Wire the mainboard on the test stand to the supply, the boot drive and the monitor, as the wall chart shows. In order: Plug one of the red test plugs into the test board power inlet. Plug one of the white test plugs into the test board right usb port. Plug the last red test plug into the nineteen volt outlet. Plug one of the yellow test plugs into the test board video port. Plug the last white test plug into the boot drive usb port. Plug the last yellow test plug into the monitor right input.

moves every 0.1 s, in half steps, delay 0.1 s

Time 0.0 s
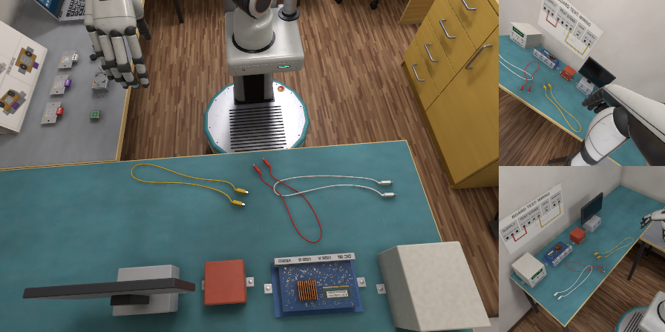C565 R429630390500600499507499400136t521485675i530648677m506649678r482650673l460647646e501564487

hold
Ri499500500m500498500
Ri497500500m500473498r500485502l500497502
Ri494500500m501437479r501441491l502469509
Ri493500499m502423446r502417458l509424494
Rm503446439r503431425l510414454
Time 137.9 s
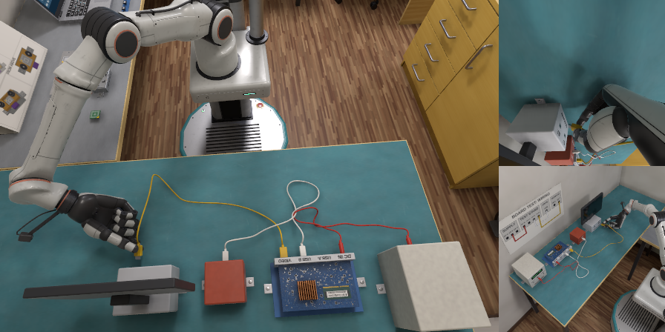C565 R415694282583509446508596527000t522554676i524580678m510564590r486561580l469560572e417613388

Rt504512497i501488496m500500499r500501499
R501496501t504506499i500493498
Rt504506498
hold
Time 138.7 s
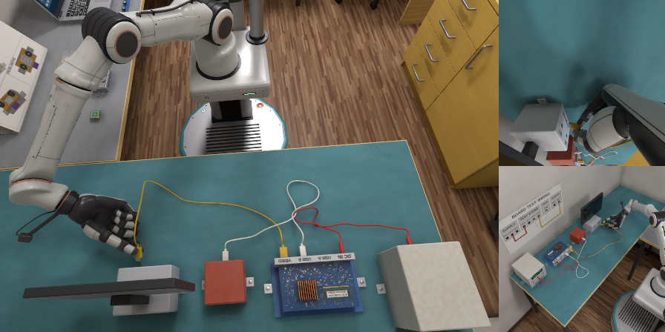C565 R415694282583509445508596527000t524552676i523581678m510564589r486561579l469560572e417612388

hold
R500500497494498500500
R501502493489496503500
R501502490486496503500
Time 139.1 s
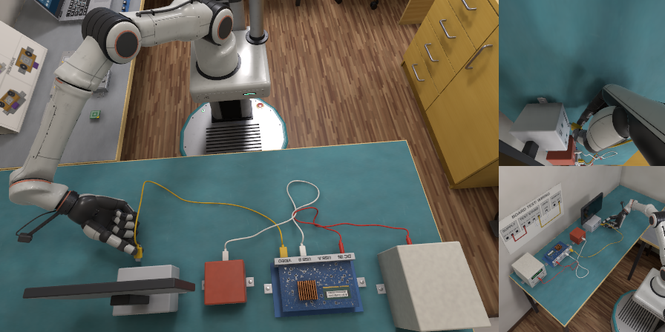C565 R415694281584508446507597524000t524553676i523581678m510564589r486561579l469560572e417613388

R503500491484496502500t501509498i502490497
R501500493486496500500t500507498i501491497
R500500492487496502500
R500500492
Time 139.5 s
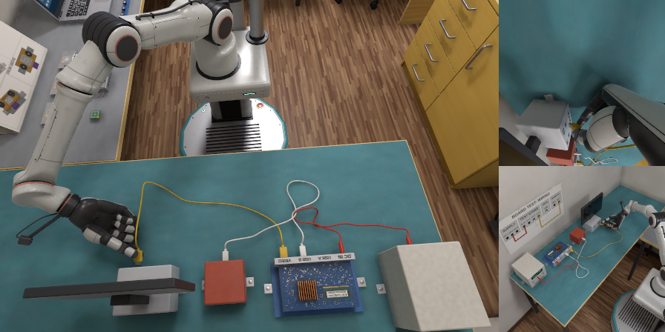C565 R415695279586503448505599514000t523553676i523580678m510564589r486561579l469560572e416615387

R501498493497500500500
R503496494
R503498494
R503498494
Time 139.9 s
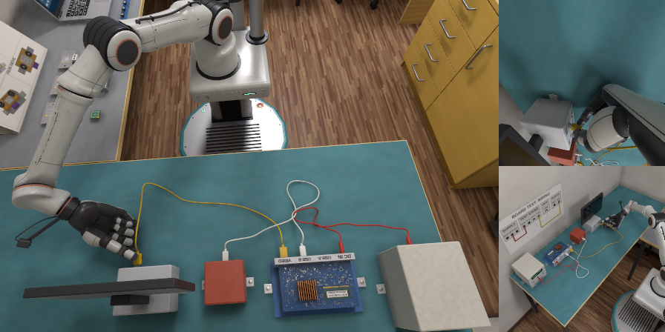C565 R415695277586502449505599512000t522552676i523580678m510564589r486561579l469560572e416617386

R503496494t502509497
Rt503511497i502489496
R504498498t502513496i502487495
Rt503515495i503484494
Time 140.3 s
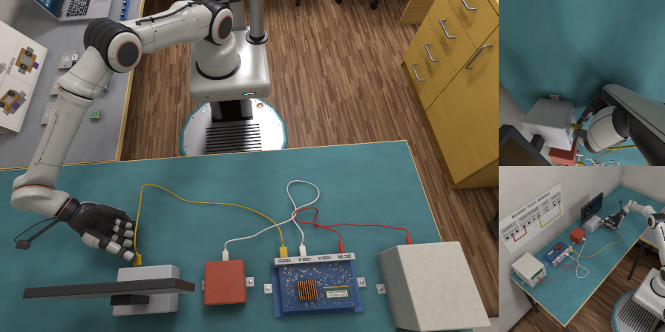C565 R415695276586502449504599512000t522553676i523580678m510564589r486561579l469560572e416617386

Rt503517495i503483494
Rt503519494i503481493
hold
hold
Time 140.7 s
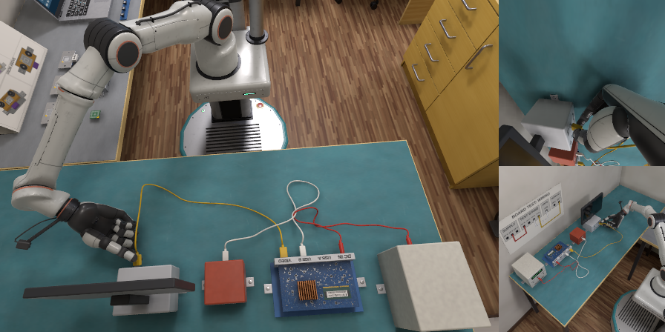C565 R415695276586502449504599512000t522554676i523580678m510564589r486561579l469560572e416617386

R504500496t504522492i504477491
R504502493t504525490i505473489
R505502491t505526490
R507498487i505472488
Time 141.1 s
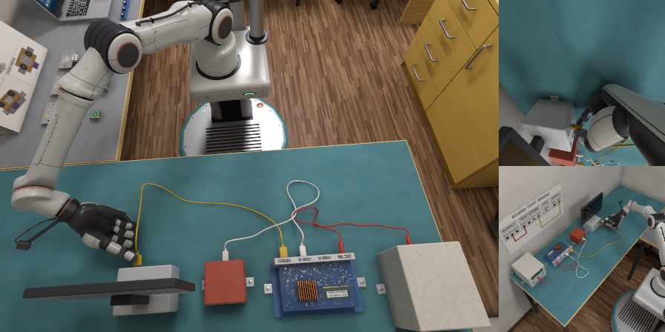C565 R414696276586502449504599512000t520555675i523580678m510564589r486561579l469560572e415619385

R507496487
R508496486
R507496484
R508496483t504524490
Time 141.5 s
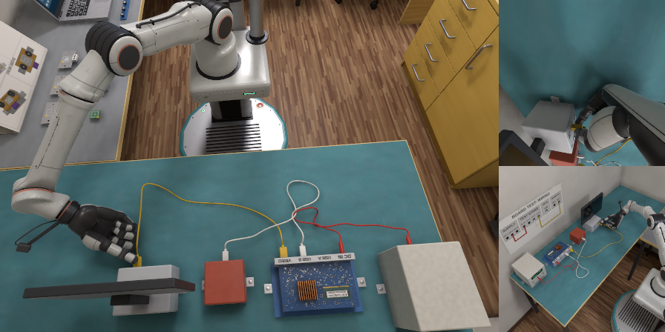C565 R414696275586504449504599513000t520556675i528581678m510564589r486561579l469560572e416620385

R508496480
R508494480
R508494483
R509494484
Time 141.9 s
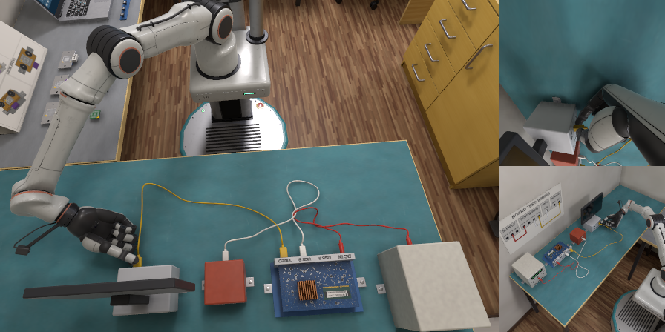C565 R414696273586504449504599514000t515558674i528581678m510564589r486561579l469560572e416621384

R509494484
hold
hold
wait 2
R507494493
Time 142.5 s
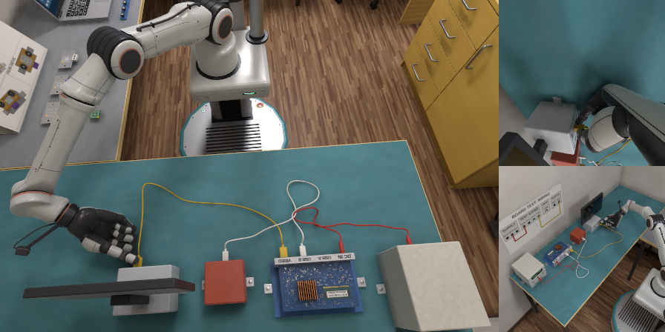C565 R414696273586504449504599514000t515558674i528581678m510564589r486561579l469560572e416622384

R503496500
R502496504
R502496507
R500496506
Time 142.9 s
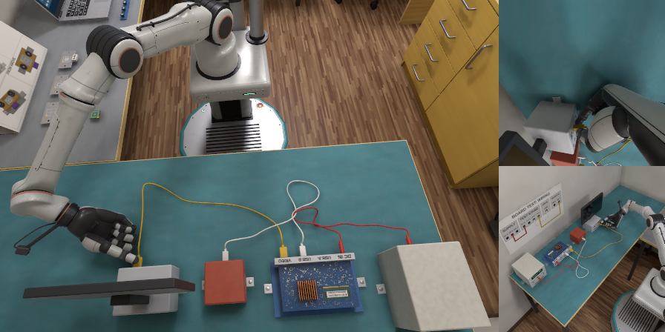C565 R414696274586504449504599513000t516558674i528581679m510564589r486561579l469560572e416620384

hold
hold
Rt503511496i498484494
R501496501t499500500i500499500
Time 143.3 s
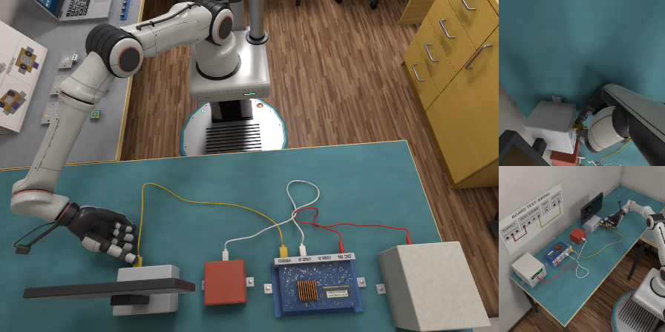C565 R414696274586503449504599513000t517558674i528581679m510564589r486561579l469560572e416620385

Rt500499500i501501500
R501498501t501499500i501501500
Rt501499499i501501499
R500498503499500501500t500498500i500502500
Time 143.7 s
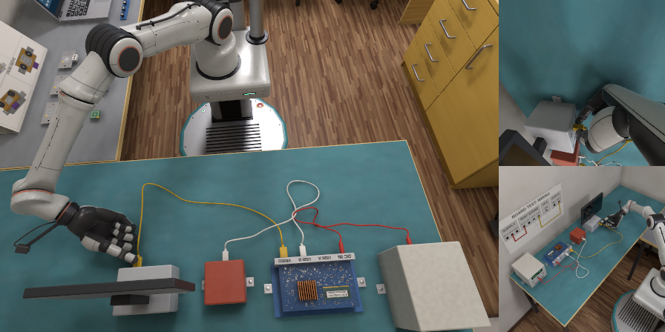C565 R414696274586502449504599512000t516555674i528584679m510564589r486561579l469560572e415620385

R495496506499498507500t500496500i500504500
R483494512498498514500t500497500i500504500
R471490519498500517500i500502500
R463484525500500514500
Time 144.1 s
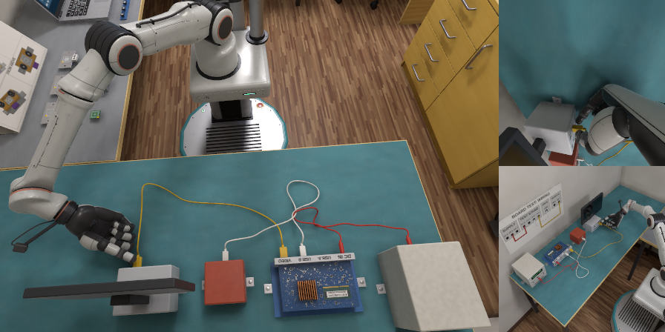C565 R412696275586508449497599511002t516552674i529588679m510564589r486561579l469560572e416616386

R461480527500500508500t502497502i497499500m500498507r500498506l501498505
R467478524t503496502i496499500m499499508r501498505l500498504
R481484515t504496502i496500499m499501510r501497509l500497508
R492488506t503497501i497500499m499500509r500500505l500499505
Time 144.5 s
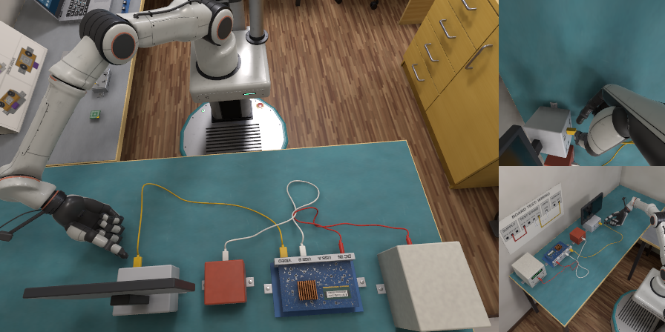C565 R404692280585512449492599511005t519549676i525587679m509562596r486559584l469558576e414614389

Rm500500503r499500505l500501504
Rm500500503r499500503l501500502
Ri499500500m500500503r499500503l501500502
Rm500500503r500499502
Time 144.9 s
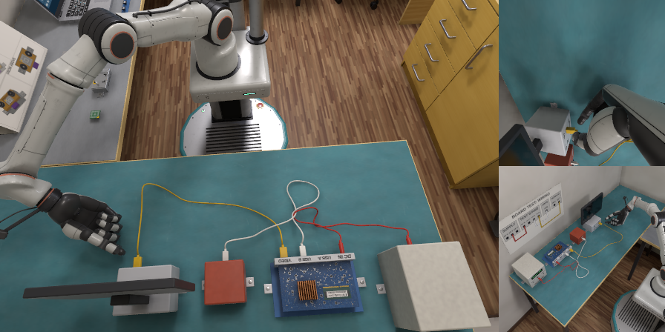C565 R403692280585512449492599511007t521546676i523587678m509563602r486558591l469557582e414614389

Rm500499502r500499502l500499502
Rm500499501
Rt500498500i499501500r500499501l501499501
R500498503500498508500m500500501l501500501
R500500503501498517500
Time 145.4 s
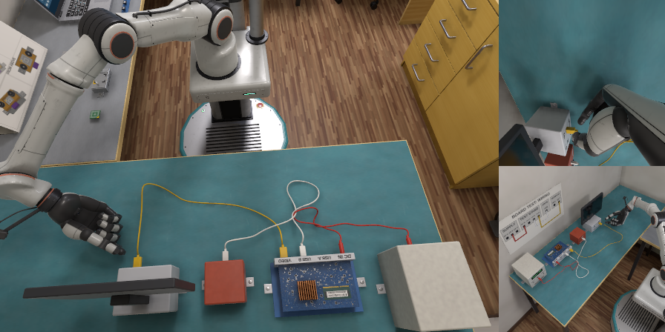C565 R403692281585514450490599511008t521545676i522588678m509562605r486557593l470556584e414613390

R500500503501496525500
R502504504501494534500
R502500504503494538500
R503498508503494538500
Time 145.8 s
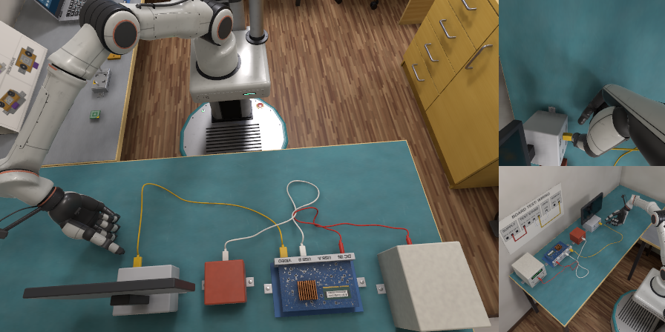C565 R403694281582531452471595510009t521544676i522589678m509562606r486557594l470556585e418608390

R505494510504494539500
R506492511504494539500
R509488508505492538500
R510484510504492537500
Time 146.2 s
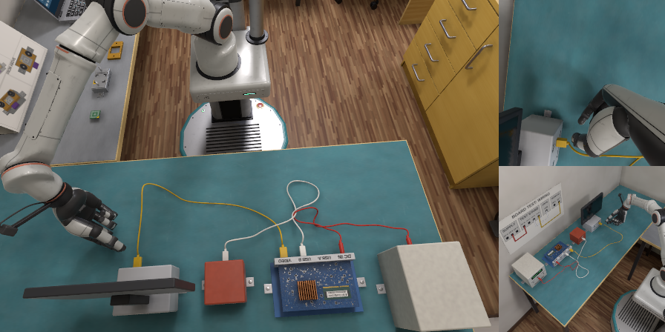C565 R403694284571556458442581510009t521544676i522589678m509562606r486557594l470556585e428595394

R516476507503492538500
R520470505503492538500
R524464501504492539500i501500500m499500500
R525462499503492538500
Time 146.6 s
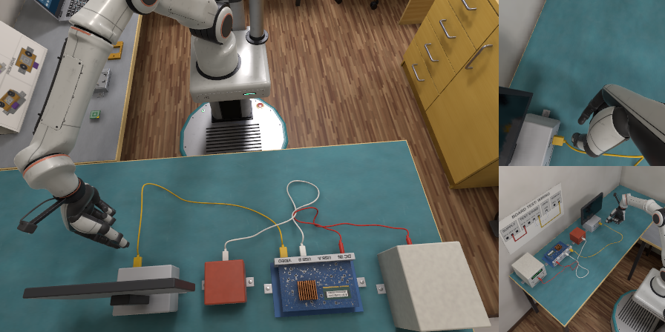C565 R405690285555575463421561507009t521544676i522588678m509562606r486557594l470556585e438586398

R528460499503492538500
R530460500503492538500
R533460500501492537500
R531462502501492537500
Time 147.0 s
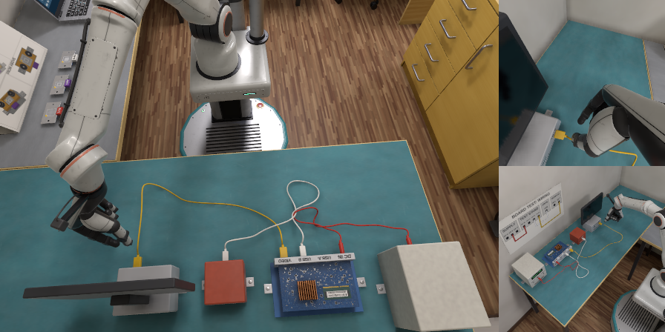C565 R410682285534588466407537502009t521544676i523588678m508562606r486557594l470556585e448580403

R533466503500492538500
R533470503498492537500
R531480502498492534500
R528494502498494531500
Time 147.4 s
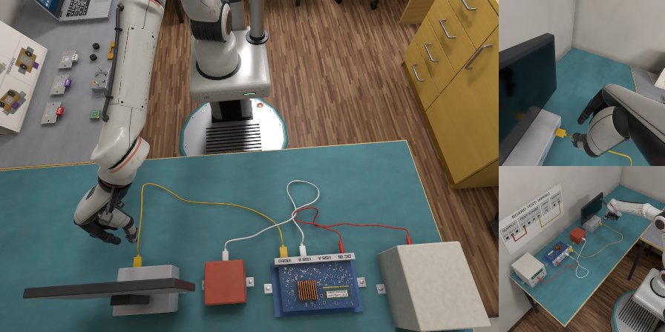C565 R415676285511594467401511496009t521544676i523588678m508562606r486557594l470556585e456576407

R519518504498496523500
R510534504
R502530504500500503500
R499514501
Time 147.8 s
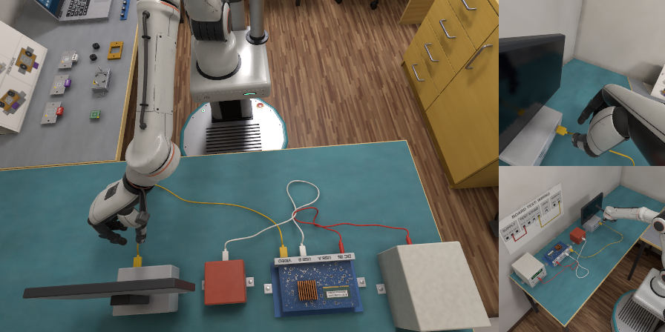C565 R417681285502594466400500494009t521544676i523588678m508562606r486557594l470556585e458577406

hold
Rm499500500
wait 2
R499504507499502499500
R499512510i501500500m499500500
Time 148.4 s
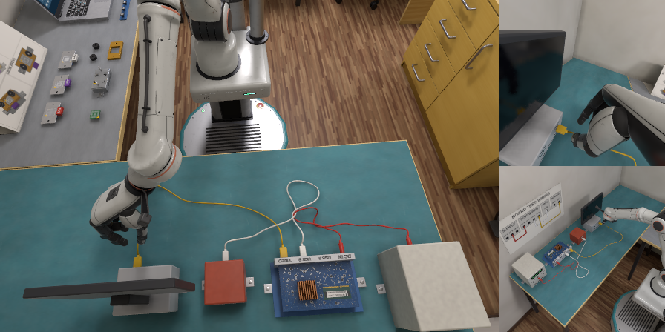C565 R417682285502594466400500494009t521544676i523588678m507562606r486557594l470556585e458577405

R498524493
R501532473m499500500
R502542472i501500500
R502544483
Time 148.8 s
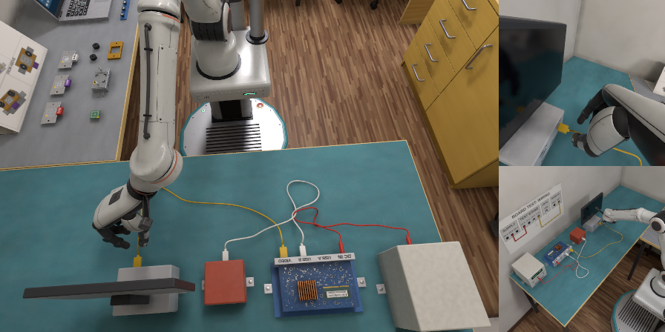C565 R417688282502594466400501495009t521544676i524588678m507562606r486557594l470556585e458581400

R501536493497500500500
R500522497
R500510500i501501500
Rm499500499
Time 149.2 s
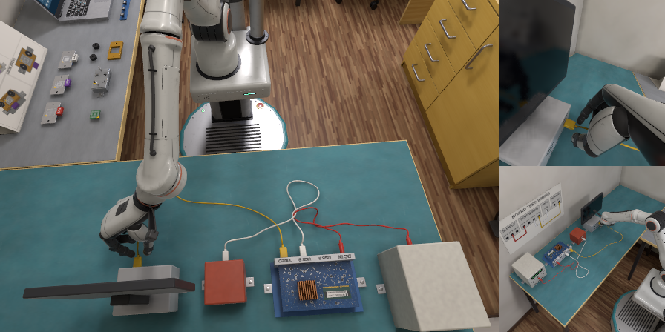C565 R417695280502594465400500495009t521544676i525588678m506562606r486557594l470556585e458583397

hold
hold
R500498503t501505500i499497500
hold
Ri499497500
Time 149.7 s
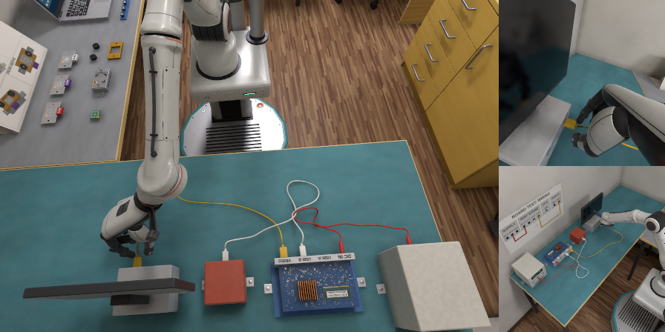C565 R417696280502594465400500495006t521547676i526587678m506562605r486557594l470556585e458583397

Rt500504500i500497500
Rt500504500i501497500
Rt500504500i501496500
Rt500504500i501496500
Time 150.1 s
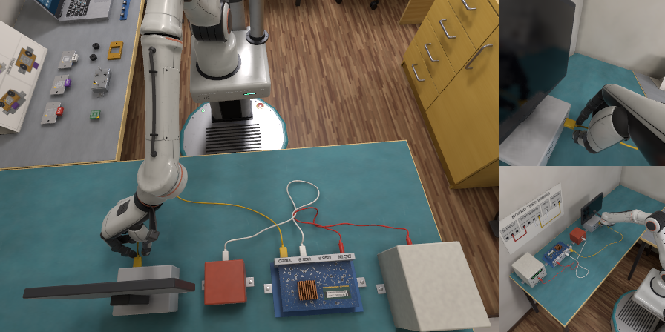C565 R417695280502594465400500495000t522552676i526584678m506562605r486557594l470556585e458583397

Rt500504500i500496500
Rt500504500i500495500
Rt499504500i499495500
Rt500504500i499493499m501500500
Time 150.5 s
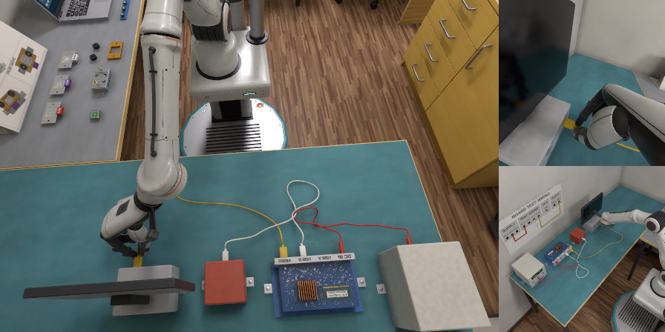C565 R417695280502594465400500495000t522556677i527581679m505562605r486557594l470556585e458583397

Rt500505500i499492499
Rt500503499i499494498m502500500
Rt501509497i501489496m501500498r500500498l500500498
Rt502515495i502484494m501500495r500500496l501500496
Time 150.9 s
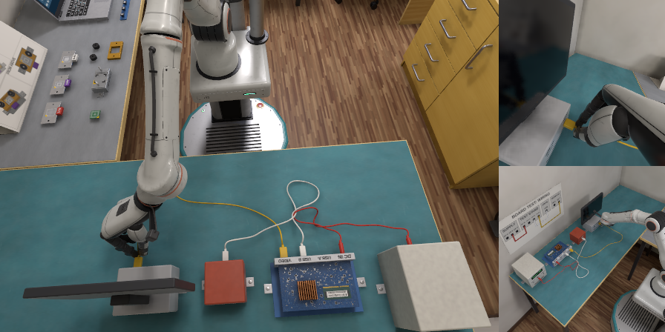C565 R417695280502594465400500495000t521556677i525579680m507562605r486557594l470556585e458583397

Rt501513497i501486496r500500496
Rt501511497i500487496m501500495r500500496l501501496
Rt501512497i500486496m501500496r500500496l501501496
Rt501508497i500490497m501500496r500501496
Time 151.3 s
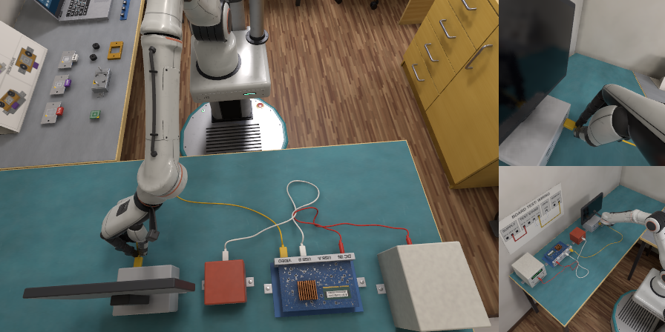C565 R417695280502594465400500495000t520558677i524578679m508562599r486557588l470556580e458583397

Rm501500496r500501496l500501497
Rt502509497i502490497m501500496r500501497l500501497
Rm500501497r500501497
R501498501
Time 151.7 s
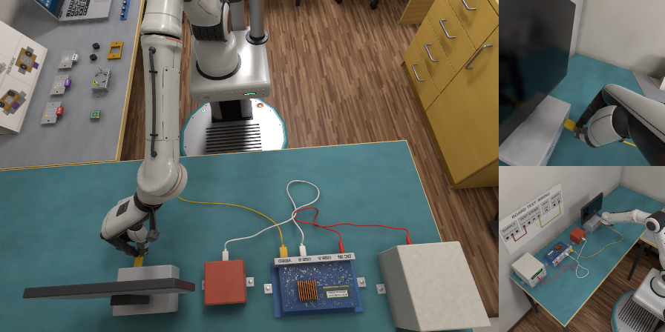C565 R417695280502594465400500495000t520556677i523577679m509562594r486558584l470558575e458583397

R503496497r499502499
R501496493
R502496489t502511497i501490497
R502494486t502512497i501488497m500500499r500501499l500501499
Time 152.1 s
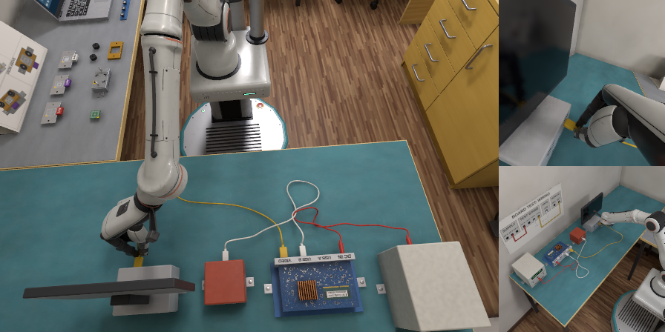C565 R417695280502594465400500495000t520556677i523577679m509563593r486559582l470558575e458584396

R502494486t503513496i502487496m500501498r500502498
R502496486t504514496i503485495m500501497l500501498
R501496484t504516495i503484494r500501498
R502496483t504518495i503483495
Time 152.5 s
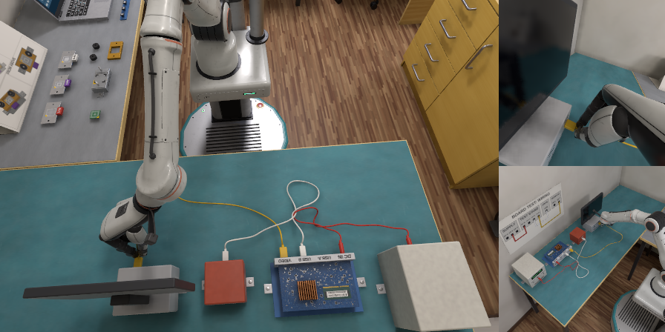C565 R417695279502594466400501496000t518557677i523576679m509564590r486561581l469559573e458585395

R502496483
R505496483
R509496484
hold
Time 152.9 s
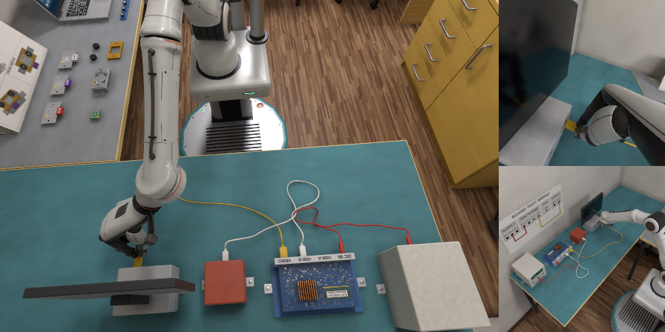C565 R417695279502594466400501496000t518558677i523577679m509564590r486561580l469559573e458585395

hold
hold
R504496484
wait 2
R504498487t505514496i503484495m500500501
R504498493t504503498i500499499m500501504r499500504l501498505
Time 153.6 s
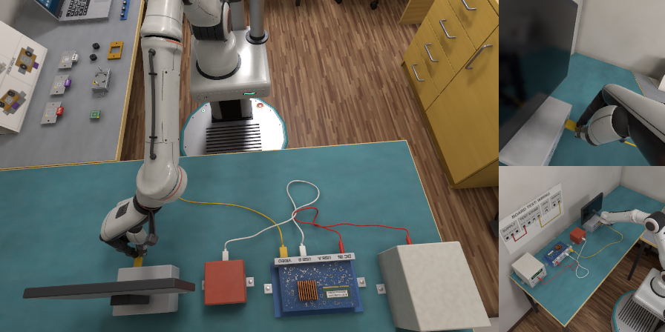C565 R417695279502594466400501496000t518558677i523578680m509564590r486561580l469559573e458585395

R503498497t503489500i499506499m500496510r500495508l501497510
R503498500t504489500i499506498m500498513r500498507l501498507
R501498501t504485500i499512499
R501498501t501492500i499511499m500501506r500500503l500500503
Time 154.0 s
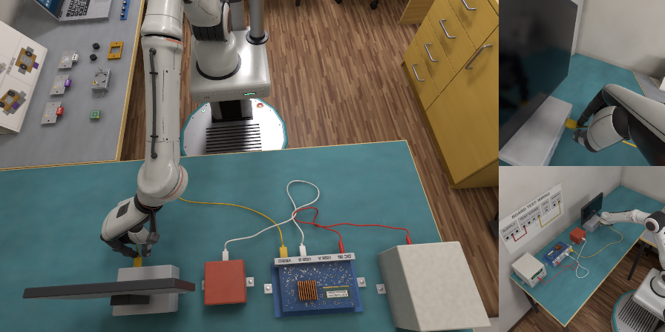C565 R418695279502594465400500495005t521547677i522585678m509562603r486558588l469556581e458584396

Rt500496499i499510499r500500503
R500496503t499500500i499501500r500500503
R499488504i500498501r500500503l501499501
R500478506l501499501
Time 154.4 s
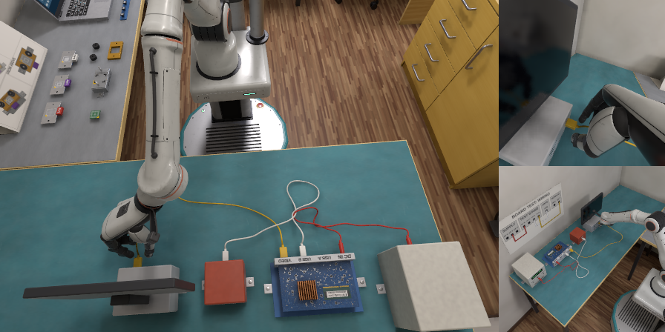C565 R418694279502594465400500495012t521543677i521592678m509562606r486558591l469556584e458583396

R499464510i500497500r500499502
R499454516
R498452528i500499500
R497460535
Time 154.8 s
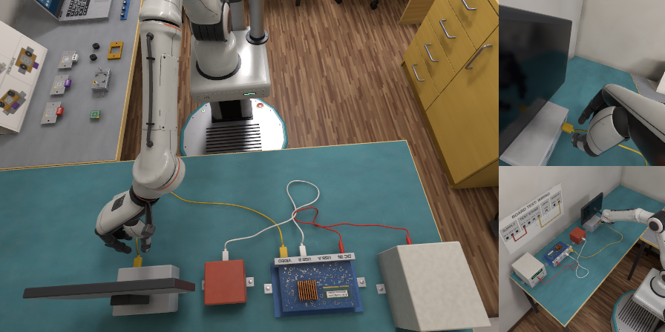C565 R418686283502593465400500495011t521544677i522589678m509562606r486557593l470555585e458579403

R497476527
R499488513
hold
hold
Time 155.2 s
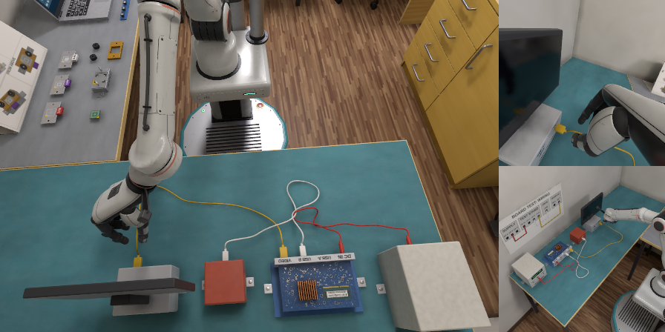C565 R417683286502594465400500495011t521543677i522589678m509562606r486557593l470555585e458577406

hold
R499490518t500495500i499505500
R498482537t500490500i499510500
R498468558
R497456571i500506500
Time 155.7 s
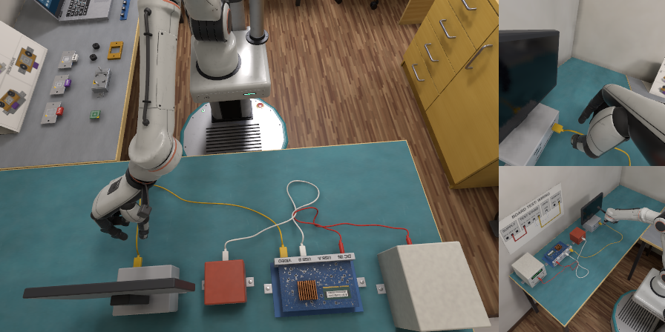C565 R417680291502593465400500495021t521537677i521596678m509562606r486557593l470555585e459573413

R497438568
R496430557
R497432544
R498442534
